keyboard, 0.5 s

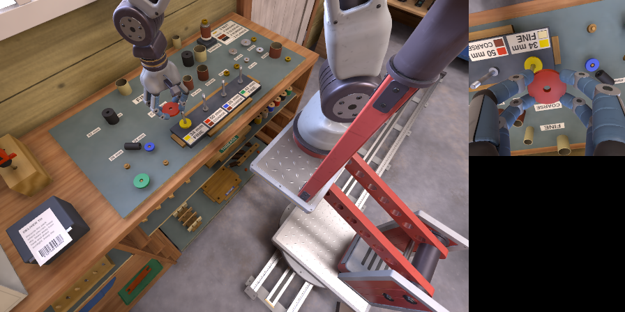R -184 490 442, -1 100 -1, -77 -1 -64, 31, tips 19 -23 146, 18 24 146, -18 25 146, -18 -24 146. Base. Camera 1444, 1 87 49, 100 -1 0

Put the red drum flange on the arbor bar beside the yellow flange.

> d70 r8 w66 q6 x15
